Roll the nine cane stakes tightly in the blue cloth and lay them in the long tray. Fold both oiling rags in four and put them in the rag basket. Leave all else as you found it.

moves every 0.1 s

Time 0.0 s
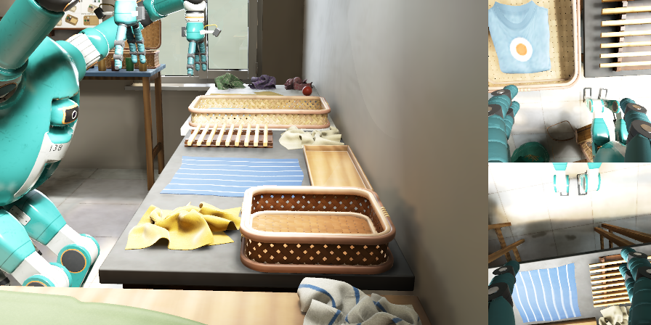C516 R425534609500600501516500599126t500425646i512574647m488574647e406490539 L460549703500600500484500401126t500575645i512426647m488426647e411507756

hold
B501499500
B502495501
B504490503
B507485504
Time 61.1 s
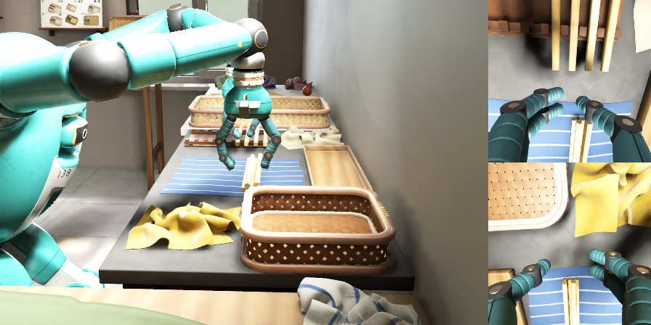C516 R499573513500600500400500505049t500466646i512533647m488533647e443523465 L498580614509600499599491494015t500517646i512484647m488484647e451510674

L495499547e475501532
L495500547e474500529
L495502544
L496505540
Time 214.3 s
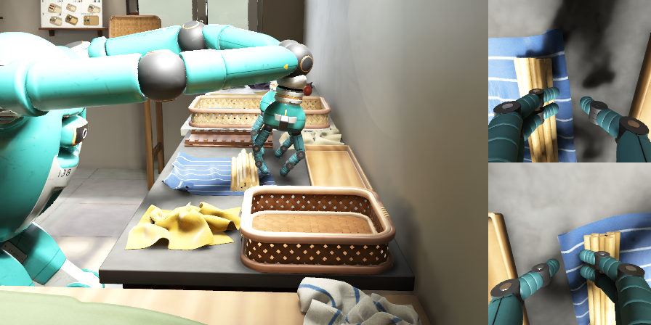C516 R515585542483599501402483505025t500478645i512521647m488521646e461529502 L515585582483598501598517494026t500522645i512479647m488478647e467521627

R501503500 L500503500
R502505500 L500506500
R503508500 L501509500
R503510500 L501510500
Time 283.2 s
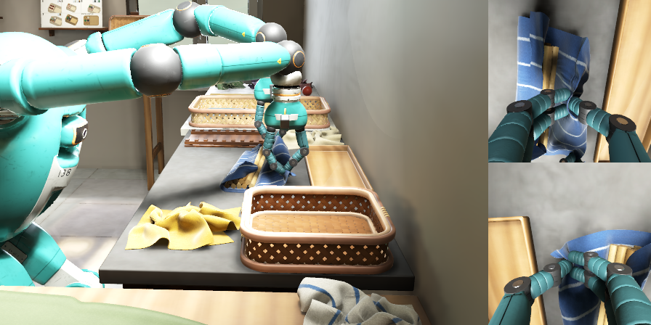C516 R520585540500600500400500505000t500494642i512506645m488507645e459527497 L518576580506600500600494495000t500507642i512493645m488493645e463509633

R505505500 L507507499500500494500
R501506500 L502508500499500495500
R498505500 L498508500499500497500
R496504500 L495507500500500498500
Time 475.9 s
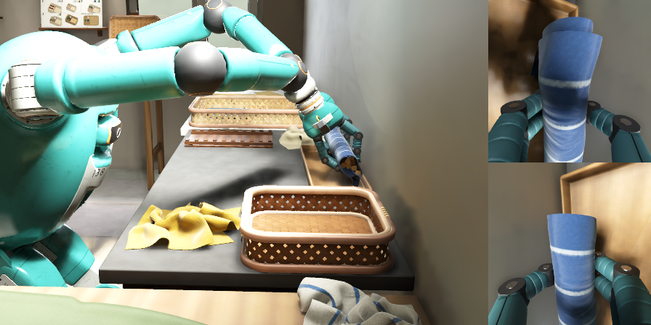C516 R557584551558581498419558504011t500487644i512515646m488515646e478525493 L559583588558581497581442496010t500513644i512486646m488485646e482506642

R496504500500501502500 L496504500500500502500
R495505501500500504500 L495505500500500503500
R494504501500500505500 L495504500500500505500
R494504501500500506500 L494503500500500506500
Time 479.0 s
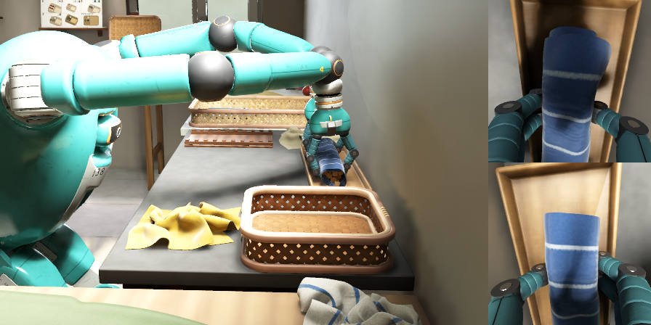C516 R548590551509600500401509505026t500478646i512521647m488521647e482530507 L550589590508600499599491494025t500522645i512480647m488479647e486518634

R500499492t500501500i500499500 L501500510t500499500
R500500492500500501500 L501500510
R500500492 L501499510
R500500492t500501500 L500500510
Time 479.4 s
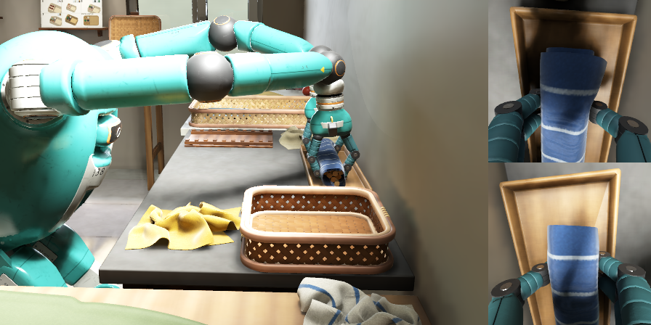C516 R548590548509600500400509505026t500478646i512521647m488521647e481530505 L550589593509600499599491495025t500522645i512480647m488479647e486518637

R499500493 L500500508t500499500
R499500495 L500500506
R500500497
hold
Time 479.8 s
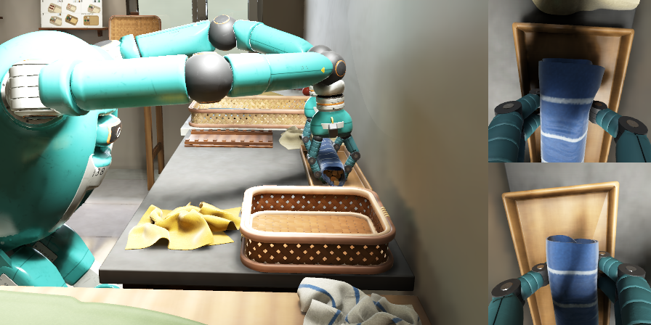C516 R547590545509600500400509505025t500478646i512521647m488521647e481530503 L550589596509600499599491495025t500522646i512479647m488479647e486517639

Rt500501500 L500500500i500501499
hold
R500500499 L500500501
R500500497t500502499 L500500503t500499500
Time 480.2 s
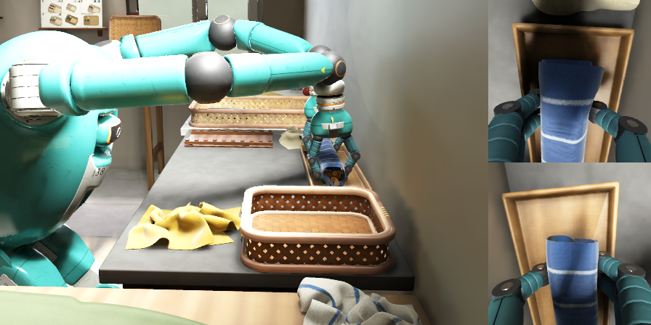C516 R547590545509600500400509505025t500478646i512521647m488521647e481530503 L550589596509600499599491495025t500521646i512480646m488479647e486517639

R500500495e499497496 L500499505
R499500494e499495495 L500499506
R499499493i500498499e499497494 L501500507
R500500491 L501500509
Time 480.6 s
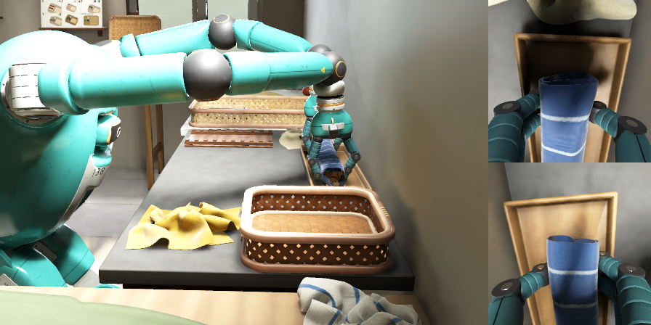C516 R547590543509600500400509505024t500479645i512521647m488521647e481529500 L550589599509600499599491494024t500521646i512480646m488479647e485517641

R500501491 L500500509i500500501m500501500
R500500492 L500500509
R500499492t500501500i500499500 L501500508t500501500
R499500491t500501500 L501500508
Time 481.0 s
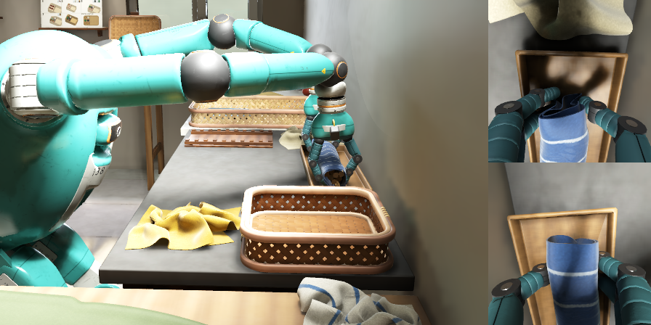C516 R547590539509600500400509505024t500479645i512520646m488521646e480529498 L551589603509600499599491495024t500521646i512480647m488480647e485517644

R499500491t500499500 L500500509
R500500491t500499500 L500500509
R500500492 L500500508
R500500492 L500500508
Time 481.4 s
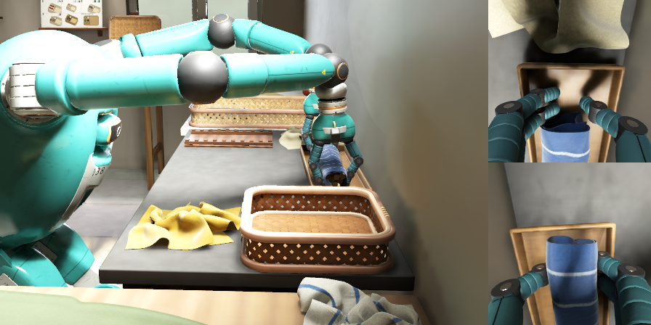C516 R547590535509600500400509505025t500478645i512520646m488521646e479529494 L551589607509600499599491495024t500522646i512480647m488480647e484517647

R500500492t500501500 L500500508
R499500492 L501500507
R499500494 L501500506
R500500497
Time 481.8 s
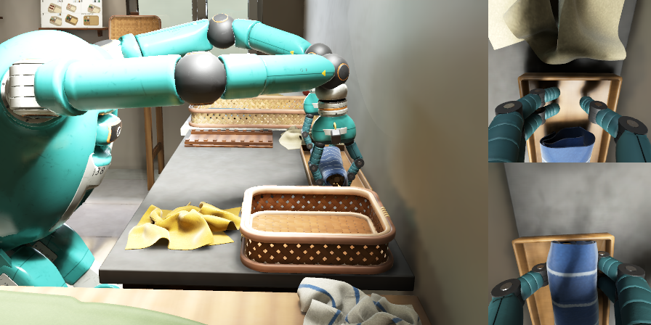C516 R547590532509600500400509505025t500478645i512520646m488521646e479529492 L551589609509600499599491495024t500522646i512480647m488480647e484517649

hold
hold
L500497500i500499500m500499500
L499492500501500499500t500501500
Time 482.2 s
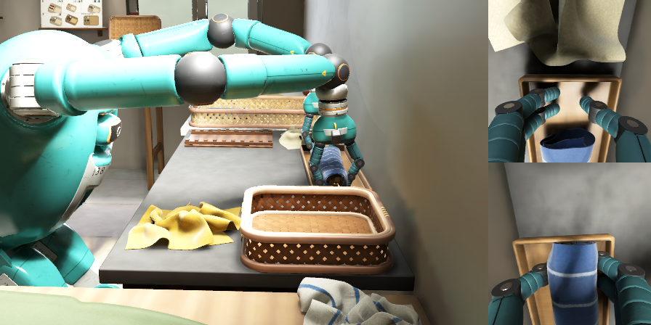C516 R547590532509600500400509505025t500478645i512520646m488521646e479529492 L551589610509600499599491495025t500522646i512480647m488480647e484517649

L499486500500500497500
R500499501 L499482501500500497500t500502500i500498500m500498500
R500499502 L497480502500500497500
R500500504 L496480503500500497500t500502500i500498500m500497500
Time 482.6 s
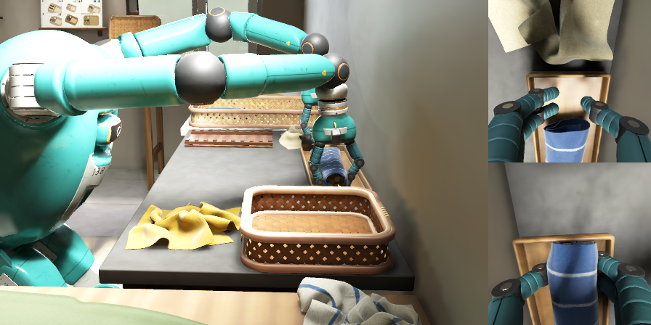C516 R547590532509600500400509505025t500478645i512520646m488521646e479529492 L550582610513599499599487495028t500523646i512478647m488478647e482512652

R500500506 L494481506500500497500m500498500
R500500508 L492482509500500497500t500502500i500497500m500498500
R500499509t500501500 L492483510500500497500e488485514
R501499510 L492482509500500497500t500503500i500497500m500497500
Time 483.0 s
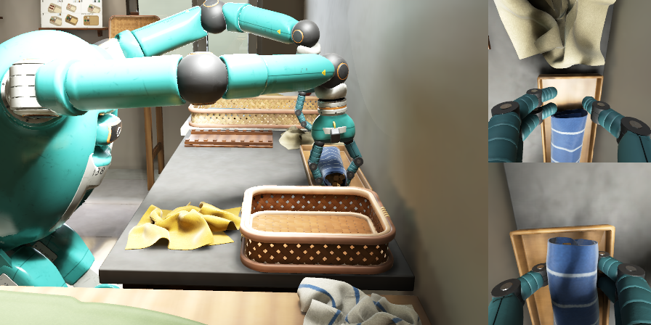C516 R547590535508600500400509505025t500478645i512520646m488521646e479530494 L548574613517599499598483494032t500525646i512476647m488476647e478506658

R501500510 L491482509500500498500m500498500
R501500510 L491483510500500498500t500503500i500498500m500497500
R500500509i500500501m500499500 L492483510500500497500
R500499509 L492483509500500497500i500498500
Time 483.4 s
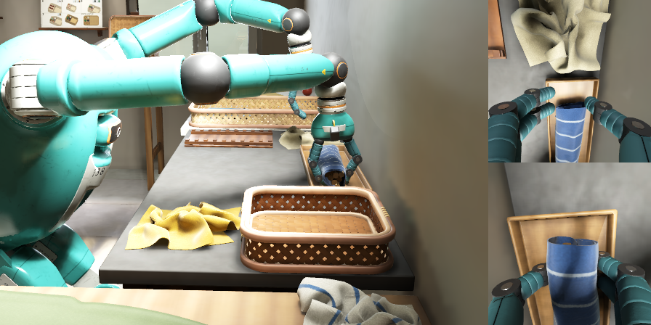C516 R547590539508600500400508505025t500479646i512520647m488521647e480530498 L544566618522598499597478495038t500528646i512473647m488473647e473501664

R500499507 L493487507
R500500505i500500499 L496491504500500499500
L498496502
hold
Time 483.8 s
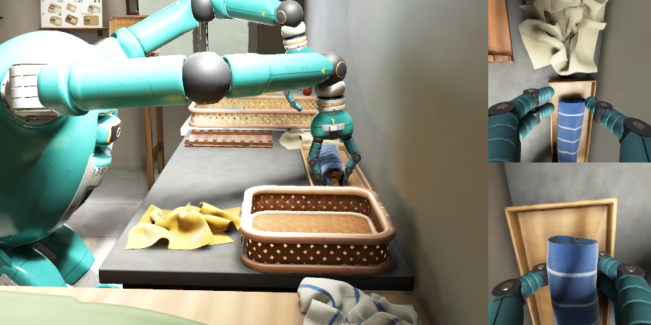C516 R547590542509600500400509505025t500479646i512521647m488521647e481530500 L542562620524597499597476495039t500529646i512472647m488473647e470499667

hold
hold
R501500500t500499500i500501500m500501500
Rt500497500i500502500m500502500
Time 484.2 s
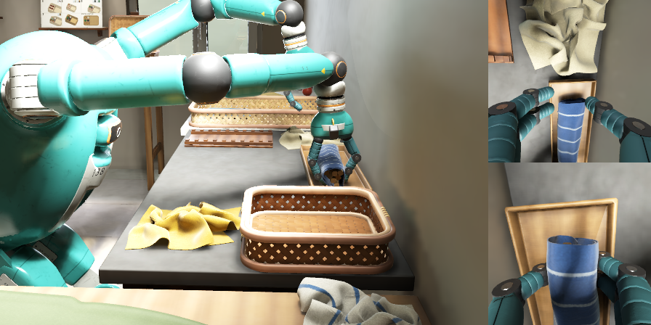C516 R547590542509600500400509505025t500479646i512521646m488521647e481530500 L542562620524597499597476495039t500529646i512472647m488473647e470499667

R501500500500500501500t500496500i500502500m500503500
R502500500t500496500i500503500m500504500
R502500500500500501500t500498500
R502500500500500501500t500498500i500503500m500503500
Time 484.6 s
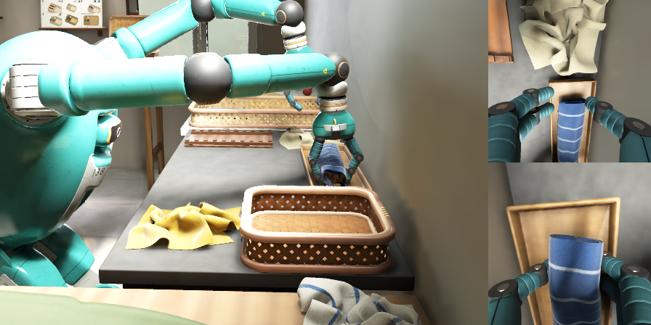C516 R548590542507600500400507505033t500474646i512524647m488525647e481531501 L542562620524597499597476495039t500529646i512472647m488473647e470499667

R502500500500501501500
R501500500500500501500t500497500i500503500m500502500
R502500500500500501500
R502500500500500501500t500497500i500503500m500503500
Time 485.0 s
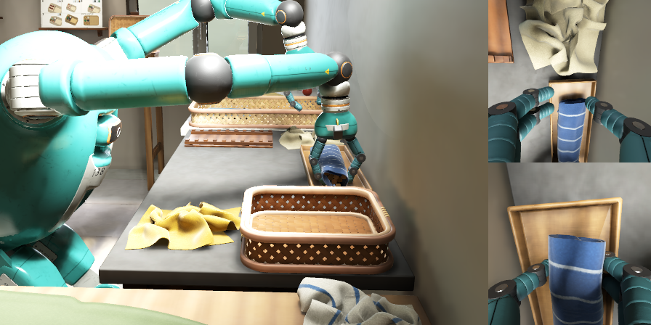C516 R549590542506600500400506505038t500472646i512527647m488527647e481531503 L542562620524597499597476495039t500529646i512472647m488473647e470499667

R502500500500500501500
R501501500500500501500t500497500i500503500m500503500
R501501500500500501500
R502500500500500501500t500497500i500503500m500503500
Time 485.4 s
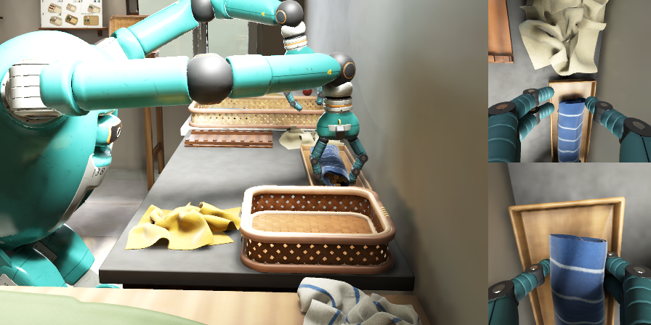C516 R549591542504600500400504505044t500469646i512530647m488530647e481531505 L542562620524597499597476495039t500529646i512472647m488473647e470499667

R502500500500500501500
R502500500t500497500i500503500m500503500
hold
R502500500t500496500i500503500m500503500
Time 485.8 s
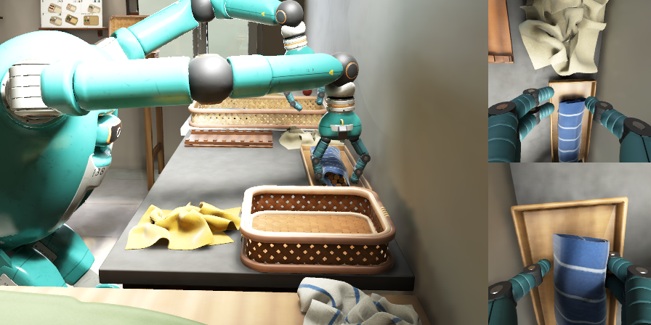C516 R550591542503600500400503505049t500466646i512533647m488533647e482532508 L542562620524597499597476495039t500529646i512472647m488473647e470499667

R502500500500500501500t500497500i500503500
R502500500t500497500i500504500m500503500
R502500500t500498500
Rt500497500i500503500m500503500
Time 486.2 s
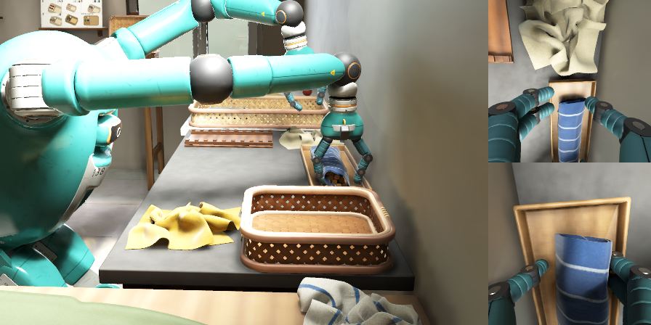C516 R551591541502600500400502505056t500463646i512536647m488536647e482532510 L542562620524597499597476495039t500529646i512472647m488473647e470499667

R501500500
R502500500
hold
Rt500498500
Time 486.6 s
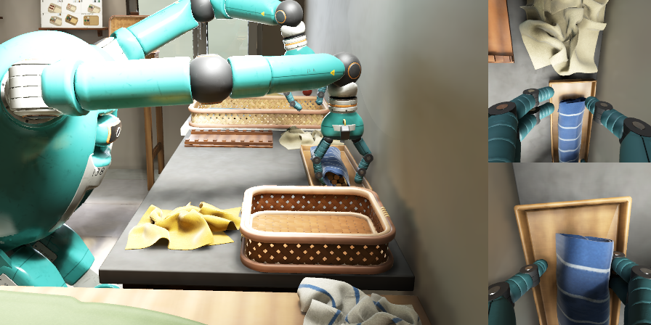C516 R551591542502600500400502505058t500463646i512538647m488538647e482532510 L542561620524597499597476495039t500529646i512472647m488473647e470499667

hold
R501500499500500501500t500497499
Rt500496499
hold
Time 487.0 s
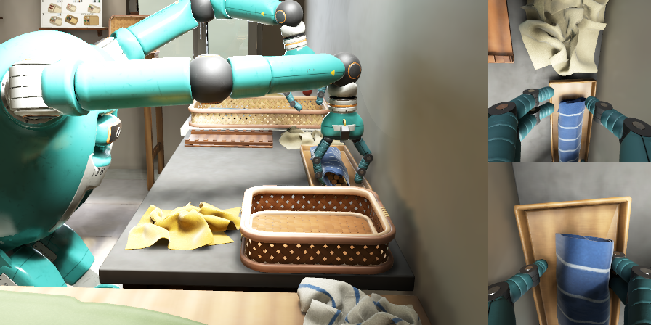C516 R551591542502600500400502505058t500463646i512538647m488538647e482532510 L542561620524597499597476495039t500529646i512472647m488473647e470499667

hold
Rt500496500
hold
R501499500t500495500
R501498500i500501500
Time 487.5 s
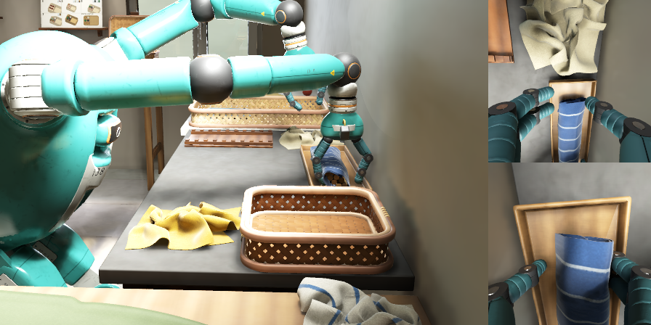C516 R551591542502600500400502505059t500461646i512538647m488538647e482532510 L542561620524597499597476495039t500529646i512472647m488473647e470499667

R500497500500500500500t500495499
R499496500500500499500t500495499m500501500
R499495499
R499495499t500497500i500501500m500502500
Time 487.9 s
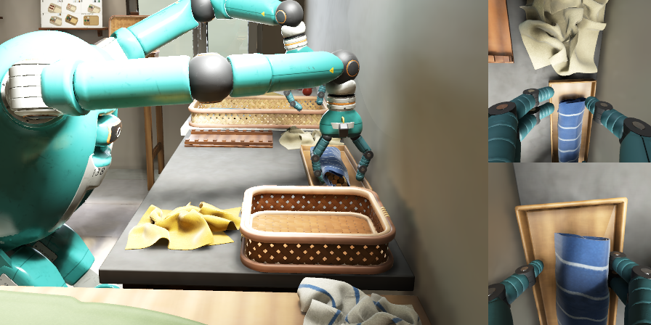C516 R551589541503600500400503505064t500457645i512538647m488539647e482531508 L542562620524597499597476495039t500529646i512472647m488473647e470499667

R498495500500500499500
R498495500t500498500i500502500m500502500e498493493
R498495500500500499500t500501500i500502500
R498493500500500498500i500503500m500502500
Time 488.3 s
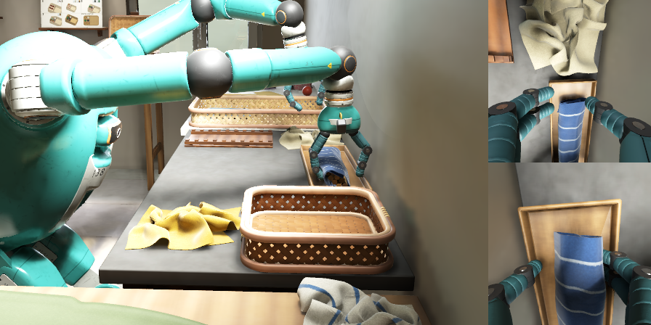C516 R550587542505600500400505505067t500456645i512540647m488540647e481529506 L542562620524597499597476495039t500529646i512472647m488473647e470500667

R497492500500500498500
R497492500500500498500i500502500m500502500
R498490500500500497500
R497488500500500497500
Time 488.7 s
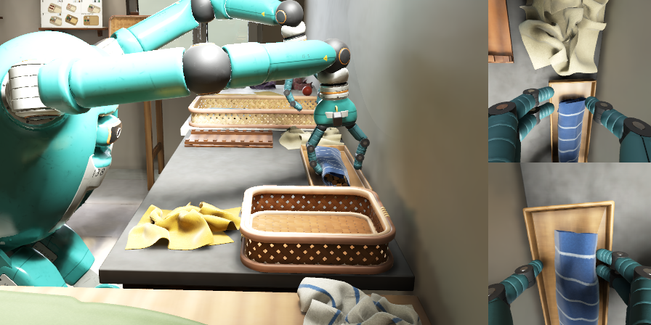C516 R549583542509600500401509505068t500457645i512542647m488542647e481526502 L542562620524597499597476495039t500529646i512472647m488473647e470500667

R496486499500500496500
R495484498500500496500m500499500
R490482494500500497500
R484480490500500498500i500499500
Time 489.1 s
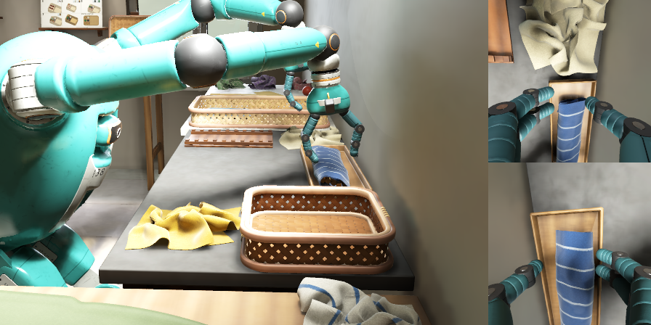C516 R545575540515599499401515505068t500457645i512542647m488542647e478522495 L542562620524597499597476495039t500529646i512472647m488473647e470500667

R480478486t500505500i500496500m500497500
R478478485500501499500t500503501i500497500e488484474
R478479485t500505500i500497500m500496500
R479479486500500499500t500501500i500499500m500500499
